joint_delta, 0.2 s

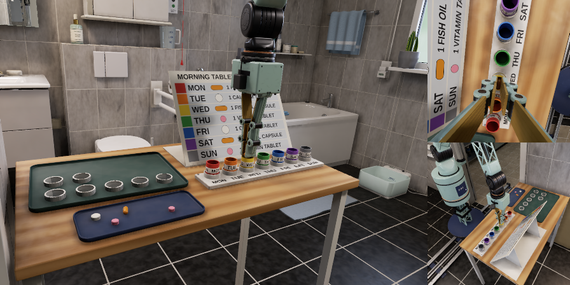R joints 14 43 113 0 25 -104, 720 -174 78, 0 0 -100, -100 1 0, 8. Torso joints 151. Camera 52 356 356, 81 -50 -30, -51 -86 6

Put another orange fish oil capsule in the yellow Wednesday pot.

R500500500500500500503
